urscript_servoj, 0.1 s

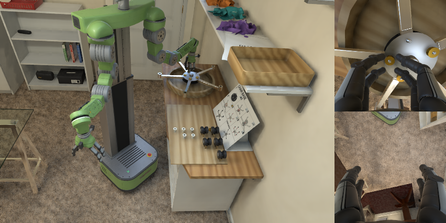R joints 52 -22 81 52 123 144 40, 325 -510 976, 0 0 -100, 86 52 0, 126, tips 18 -74 147, 18 74 147, -18 74 147, -18 -74 147. L joints 93 11 39 51 135 126 -159, 54 690 892, -1 0 -100, 93 -37 -1, 21, tips 19 19 147, 18 -18 147, -18 -18 147, -18 18 146. Torso joints 778. Base. Camera 1109 -855 1978, -48 59 -65, 73 68 7
servoj([0.9080, -0.3799, 1.4058, 0.9090, 2.1462, 2.5134, 0.6948]) # right
rq_move(0) # right
set_thumb([0.018, -0.074, 0.147]) # right
set_index([0.018, 0.074, 0.147]) # right
set_middle([-0.018, 0.074, 0.147]) # right
set_ring([-0.018, -0.074, 0.147]) # right
servoj([1.6222, 0.1966, 0.6828, 0.8874, 2.3599, 2.2007, -2.7789]) # left
rq_move(212) # left
set_thumb([0.019, 0.019, 0.147]) # left
set_index([0.018, -0.018, 0.147]) # left
set_middle([-0.018, -0.018, 0.147]) # left
set_ring([-0.018, 0.018, 0.146]) # left
set_torso([0.778])
set_base([0.000, 0.000, 0.0000])

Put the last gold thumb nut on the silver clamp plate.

servoj([0.9070, -0.3776, 1.4039, 0.9077, 2.1464, 2.5128, 0.6961]) # right
servoj([1.5578, 0.1344, 0.7569, 0.9329, 2.2947, 2.3013, -2.7227]) # left
rq_move(210) # left
set_thumb([0.019, 0.020, 0.147]) # left
set_index([0.018, -0.020, 0.147]) # left
set_middle([-0.018, -0.020, 0.147]) # left
set_ring([-0.018, 0.019, 0.146]) # left
set_base([0.000, 0.000, 0.0004])
